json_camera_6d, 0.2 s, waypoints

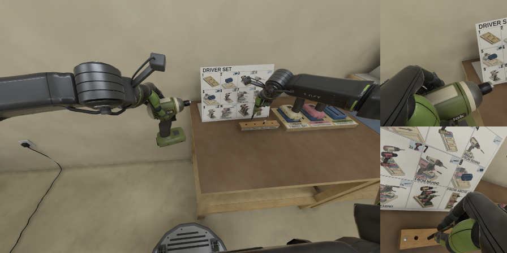R 327 -80 655, -5 73 68, 43 -60 67, 0, tips 15 39 125, 16 54 126, 7 44 67, -10 41 59, -22 41 54. L -84 -59 432, 42 47 78, 29 74 -61, 45, tips 15 -14 124, 21 -75 125, 4 -73 126, -12 -71 121, -27 -83 110. Base. Camera 539, 0 -70 -71
{"right": {"position": [0.327, -0.080, 0.655], "rotation": [-0.903, -0.324, 0.283, 0.427, -0.604, 0.673], "gripper": 0.000, "thumb": [0.015, 0.039, 0.125], "index": [0.016, 0.054, 0.126], "middle": [0.007, 0.044, 0.067], "ring": [-0.010, 0.041, 0.059], "little": [-0.022, 0.041, 0.054]}, "left": {"position": [-0.084, -0.059, 0.432], "rotation": [0.861, -0.477, -0.178, 0.286, 0.742, -0.606], "gripper": 0.045, "thumb": [0.015, -0.014, 0.124], "index": [0.021, -0.075, 0.125], "middle": [0.004, -0.073, 0.126], "ring": [-0.012, -0.071, 0.121], "little": [-0.027, -0.083, 0.110]}, "base": [0.000, 0.000, 0.000]}

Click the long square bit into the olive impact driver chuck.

{"right": {"position": [0.298, -0.103, 0.604], "rotation": [-0.797, -0.526, 0.297, 0.488, -0.271, 0.830], "gripper": 0.000, "thumb": [0.016, 0.046, 0.123], "index": [0.017, 0.046, 0.124], "middle": [0.007, 0.044, 0.067], "ring": [-0.009, 0.041, 0.060], "little": [-0.021, 0.041, 0.054]}, "left": {"position": [-0.084, -0.058, 0.432], "rotation": [0.860, -0.478, -0.178, 0.287, 0.742, -0.606], "gripper": 0.030, "thumb": [0.020, -0.061, 0.107], "index": [0.020, -0.048, 0.117], "middle": [0.005, -0.059, 0.120], "ring": [-0.012, -0.064, 0.120], "little": [-0.027, -0.084, 0.110]}, "base": [0.000, 0.001, 0.000]}
